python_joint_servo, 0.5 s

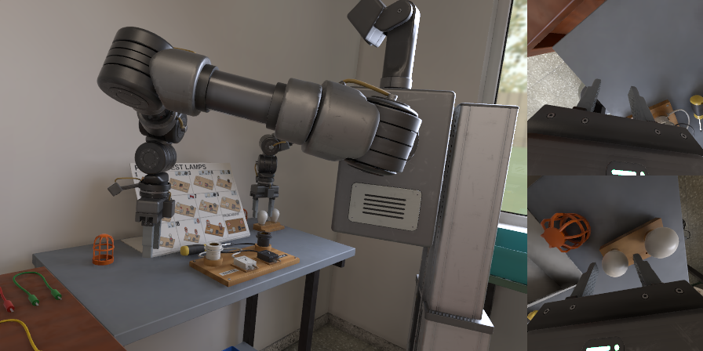R joints 104 61 -126 88 -66 8 -25, 488 -530 67, 0 0 -100, -62 -79 0, 62. L joints 102 19 -114 98 -69 9 8, 531 159 116, 0 0 -100, 35 -94 0, 50. Torso joints 746. Base. Camera 62 834 403, 30 -95 -12, -95 -31 9
right.servo_j([1.809, 1.060, -2.204, 1.536, -1.151, 0.132, -0.441])
right.gripper.move(0.062)
left.servo_j([1.788, 0.338, -1.984, 1.711, -1.206, 0.154, 0.143])
left.gripper.move(0.050)
torso.move(0.746)
base.move(0.000, 0.000, 0.000)

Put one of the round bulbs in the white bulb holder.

right.servo_j([1.749, 1.063, -2.154, 1.519, -1.147, 0.108, -0.455])
left.servo_j([1.791, 0.339, -1.983, 1.711, -1.208, 0.157, 0.143])
torso.move(0.745)
